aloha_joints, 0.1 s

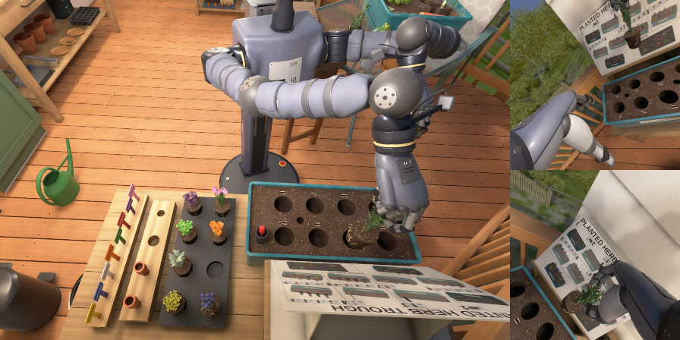R joints 108 -1 -56 31 51 -90 27, 722 -69 1258, 0 0 -100, 100 -2 0, 34, tips 15 22 124, 24 71 125, 7 71 125, -10 43 56, -22 41 51. L joints 111 48 -75 116 82 -98 66, 484 172 1191, 0 0 -100, -100 0 0, 96, tips 15 12 123, 21 -106 124, 4 -106 125, -13 -107 122, -28 -104 102. Torso joints 679. Base. Camera 842 -394 1699, -53 22 -82, 34 94 4
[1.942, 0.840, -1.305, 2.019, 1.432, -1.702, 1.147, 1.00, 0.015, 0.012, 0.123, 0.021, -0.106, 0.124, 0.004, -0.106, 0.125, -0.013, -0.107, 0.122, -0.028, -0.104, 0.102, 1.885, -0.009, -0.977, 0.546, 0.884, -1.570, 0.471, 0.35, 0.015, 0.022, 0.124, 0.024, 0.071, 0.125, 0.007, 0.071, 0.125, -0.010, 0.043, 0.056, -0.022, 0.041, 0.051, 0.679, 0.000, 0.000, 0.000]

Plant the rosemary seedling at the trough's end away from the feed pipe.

[1.944, 0.834, -1.305, 2.019, 1.432, -1.705, 1.151, 1.00, 0.015, 0.012, 0.123, 0.021, -0.106, 0.124, 0.004, -0.106, 0.125, -0.013, -0.107, 0.122, -0.028, -0.104, 0.102, 1.881, 0.001, -0.975, 0.557, 0.885, -1.571, 0.471, 0.20, 0.016, 0.041, 0.120, 0.023, 0.063, 0.123, 0.006, 0.061, 0.122, -0.010, 0.043, 0.056, -0.021, 0.041, 0.051, 0.679, 0.004, 0.000, 0.057]
